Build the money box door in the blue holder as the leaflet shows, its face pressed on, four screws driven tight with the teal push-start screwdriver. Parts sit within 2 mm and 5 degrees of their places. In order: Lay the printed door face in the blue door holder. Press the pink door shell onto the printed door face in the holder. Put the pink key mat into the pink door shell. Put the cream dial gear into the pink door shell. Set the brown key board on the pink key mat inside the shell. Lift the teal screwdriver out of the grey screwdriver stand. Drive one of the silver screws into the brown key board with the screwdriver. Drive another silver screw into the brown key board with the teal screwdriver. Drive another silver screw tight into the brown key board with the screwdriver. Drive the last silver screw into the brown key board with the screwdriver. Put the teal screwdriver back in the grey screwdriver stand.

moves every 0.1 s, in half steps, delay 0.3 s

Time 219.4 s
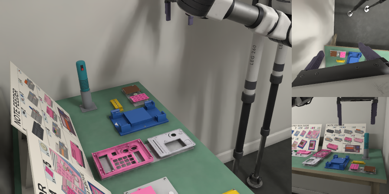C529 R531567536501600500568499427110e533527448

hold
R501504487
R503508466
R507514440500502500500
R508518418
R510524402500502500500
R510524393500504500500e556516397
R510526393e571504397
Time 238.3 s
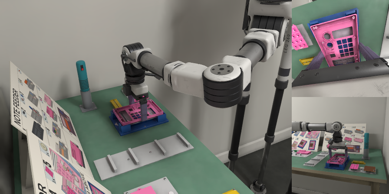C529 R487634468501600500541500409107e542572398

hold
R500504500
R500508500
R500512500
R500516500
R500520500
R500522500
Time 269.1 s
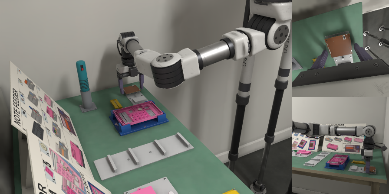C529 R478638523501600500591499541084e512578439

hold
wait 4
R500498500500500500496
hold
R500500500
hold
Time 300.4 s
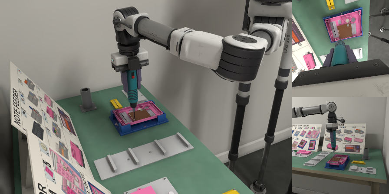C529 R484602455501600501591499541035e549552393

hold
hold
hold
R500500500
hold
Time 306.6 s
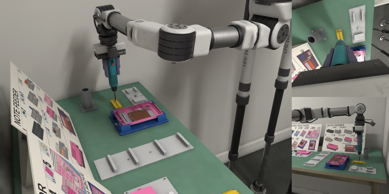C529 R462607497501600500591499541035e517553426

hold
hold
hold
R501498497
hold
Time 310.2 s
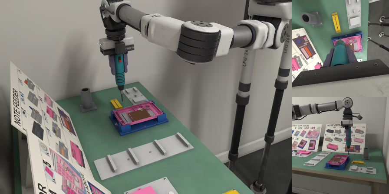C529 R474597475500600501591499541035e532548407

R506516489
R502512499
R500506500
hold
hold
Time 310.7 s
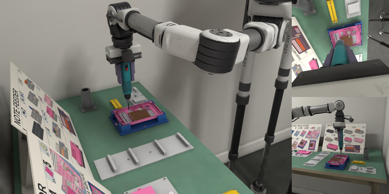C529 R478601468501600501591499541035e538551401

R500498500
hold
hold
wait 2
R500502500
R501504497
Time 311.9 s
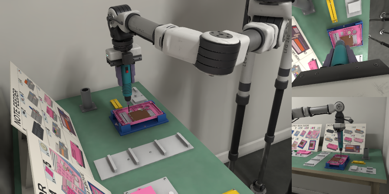C529 R478602467501600501591499541035e538552400

hold
hold
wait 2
R500500500
hold
R500502500
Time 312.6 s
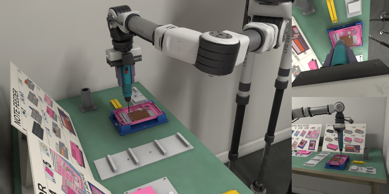C529 R478602467501600501591499541035e538552400

hold
hold
R500500500
hold
hold
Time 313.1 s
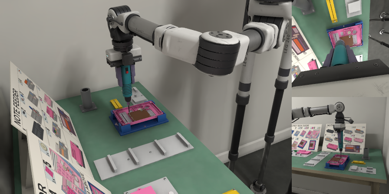C529 R478603467501600500591499541035e538552400

hold
hold
hold
hold
hold
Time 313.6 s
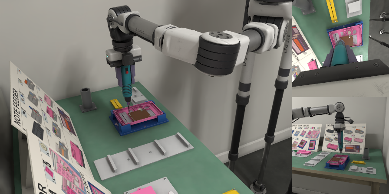C529 R478603467501600501591499541035e538552400

R500504500
R500506500
R500510500
R500512500
R500512500
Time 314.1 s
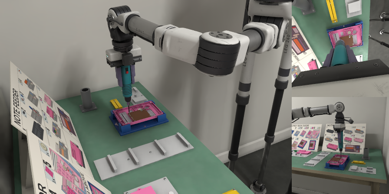C529 R478603467501600501591499541035e538552400

R500514500
hold
hold
hold
hold
hold
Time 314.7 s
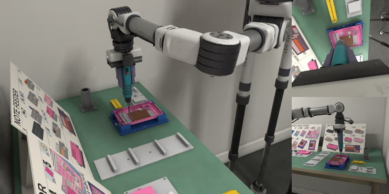C529 R478603467501600500591499541035e538552400

R500508500
R498498501
R497482503
R494466511
R480468539
R464482568
R455494583
R452498586
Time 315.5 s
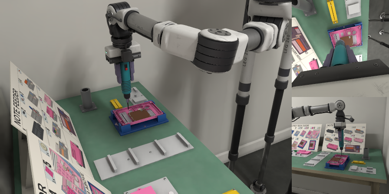C529 R476598471501600501591499541035e535549403

R453498588
R454502585
R465520570
R475536548
R486538523
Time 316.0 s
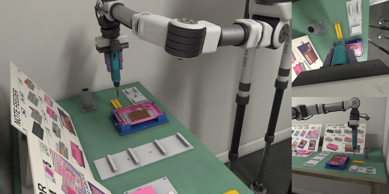C529 R464598494501600500591499541035e519548423

R495526509
R500514500
R500508500
hold
hold
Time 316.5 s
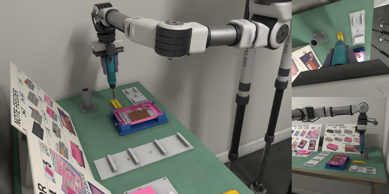C529 R460606500501600500591499541035e515551429

hold
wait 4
R500502500
R501506502
R501506502
R501504502
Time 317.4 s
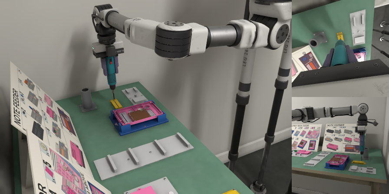C529 R460607500501600500591499541035e515552429

R500500500
hold
hold
R500500500
hold
R500500500
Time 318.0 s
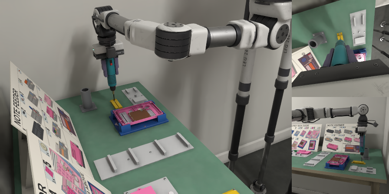C529 R460608501501600500591499541035e515552429

R500500500
hold
hold
hold
R500496500
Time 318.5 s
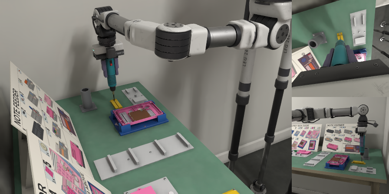C529 R460609501501600500591499541035e515552429

R500494500
R500492500
R500486500e500502500
R502472499
R507458495
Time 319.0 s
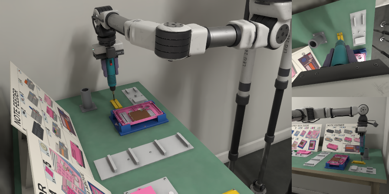C529 R460608501501600500591499541035e515552429

R524450474
R545454452
R562472432
R571488423
R574498420
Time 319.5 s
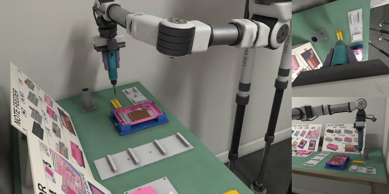C529 R465598495500600500591499541035e519548423

R576500419
R576500419
R574500420
R570502426e582512438
R561506434e574516450
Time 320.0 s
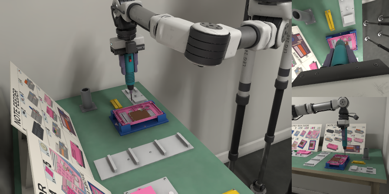C529 R485596474500600501591500541035e537548401

R539514459e546518471
R516520482e522512486
R505518496e507510495
R502510499
R500504500
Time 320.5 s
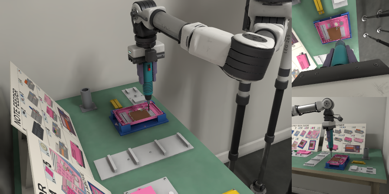C529 R497599461501600501591499541035e553551390

hold
hold
hold
hold
hold
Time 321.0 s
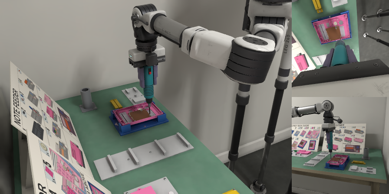C529 R497601460501600501591499541035e553552390

hold
R500500500
R503504501
R503504501
R500504500
hold
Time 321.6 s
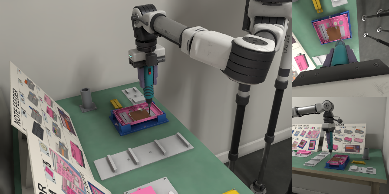C529 R498601461501600501591499541035e553553390

hold
hold
hold
hold
hold
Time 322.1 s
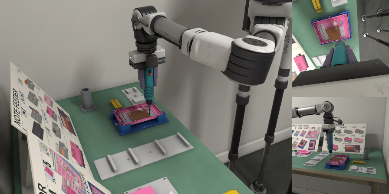C529 R498602461501600501591499541035e553553390

hold
R500500500
hold
R500500500
hold
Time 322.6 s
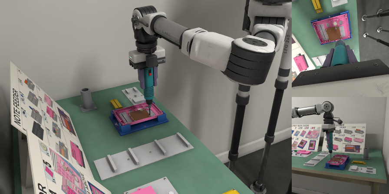C529 R498602460501600501591499541035e553553390

hold
hold
R500502500
hold
hold
hold
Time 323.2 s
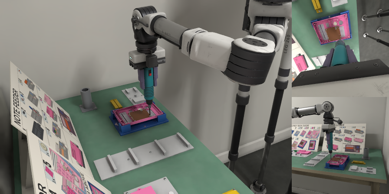C529 R498602461501600501591499541035e553553390

hold
hold
hold
hold
hold
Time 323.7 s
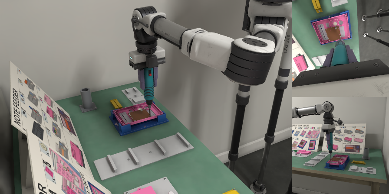C529 R498603461501600501591499541035e553553390

hold
hold
hold
hold
R500504500
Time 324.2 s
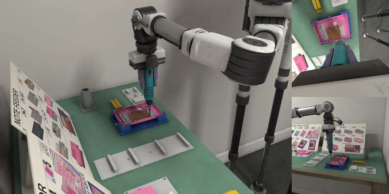C529 R498603460501600501591499541035e553553390

R500508500
R500510500
R500512500
R500512500
R500514500
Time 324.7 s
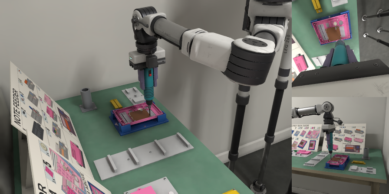C529 R498603461501600501591499541035e553554390

hold
hold
hold
hold
hold
hold
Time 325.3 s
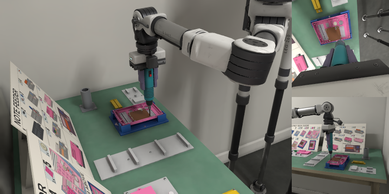C529 R498603461501600501591499541035e553554390

R500506500
R500496500
R496478502
R490460507
R461458521
R429466537
R410472548
